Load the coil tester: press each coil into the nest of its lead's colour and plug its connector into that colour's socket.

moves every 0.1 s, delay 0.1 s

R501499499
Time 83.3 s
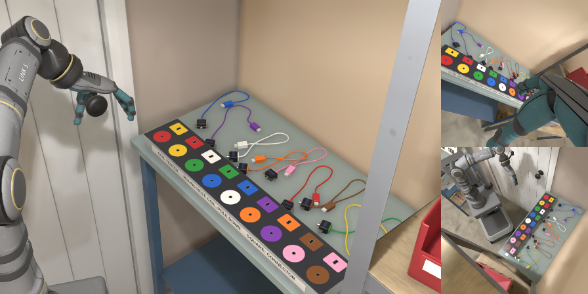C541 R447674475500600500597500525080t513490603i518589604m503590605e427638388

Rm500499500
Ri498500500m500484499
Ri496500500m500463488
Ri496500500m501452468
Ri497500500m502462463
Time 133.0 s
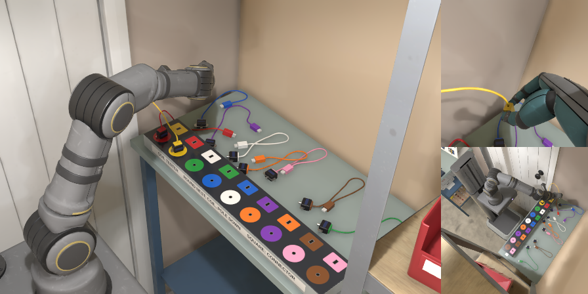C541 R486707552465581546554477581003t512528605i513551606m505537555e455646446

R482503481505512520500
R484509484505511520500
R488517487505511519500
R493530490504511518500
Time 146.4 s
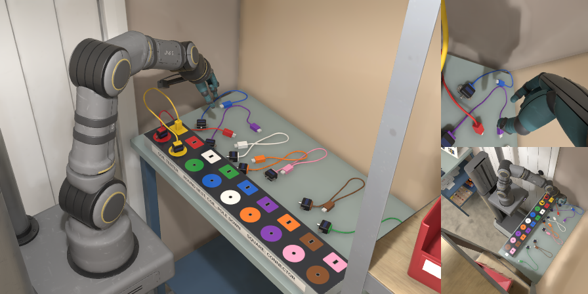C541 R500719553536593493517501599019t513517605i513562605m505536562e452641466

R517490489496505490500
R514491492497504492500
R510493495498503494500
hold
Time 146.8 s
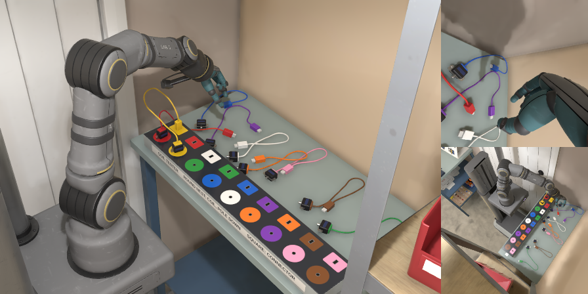C541 R505716550545588486523504597019t513517605i513562605m505536562e450640465

hold
R501499499
hold
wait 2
R501509500
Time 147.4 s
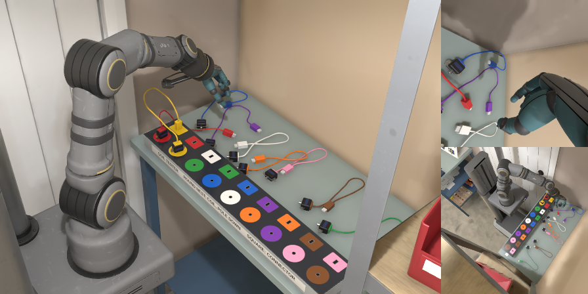C541 R506715549547587485524504597019t513517605i513562605m505536562e450640465

R500520500
R501535500
R501544499
R500544500500500500500
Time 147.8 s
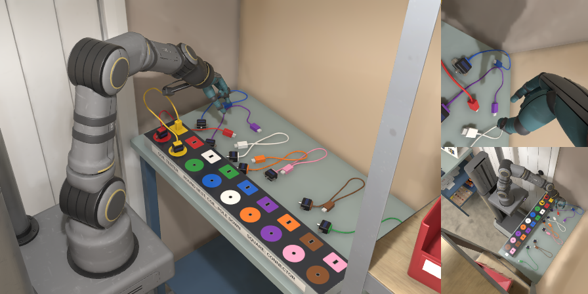C541 R506722549547587485524504597019t513517605i513562605m505536562e451641467

R499536499
R499523499
R500511499
hold
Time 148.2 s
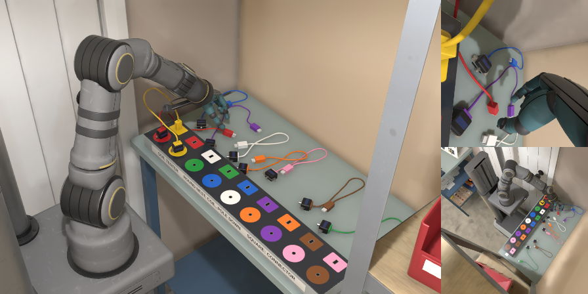C541 R506733549547587485524504597019t513517605i513562605m505536562e452643474

hold
hold
R502504500501499500500t500504500i500498500
R503508501501497499500t500506500i500496500
R504513501501495499500i500496500
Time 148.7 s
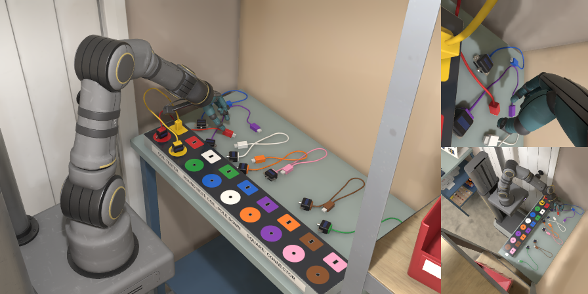C541 R506734549547587485524504597019t513517605i513562605m505536562e452643474

R503516500501494499500i500496500
R502516499501495500500t500503499
R501515499t501510497i501491498m500500499e499504510
R501510500t500502500i500498500m500501500e500503507
